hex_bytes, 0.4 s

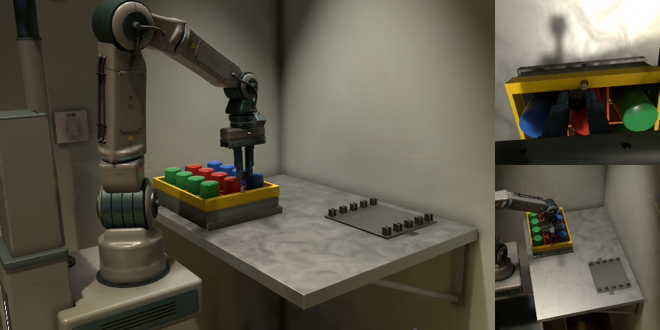R -16 283 1222, 1 100 0, -83 1 -56, 19. Base. Camera 413, -1 21 98, 100 3 0

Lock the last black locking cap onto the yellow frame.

8038468BE800800800FFF800800800
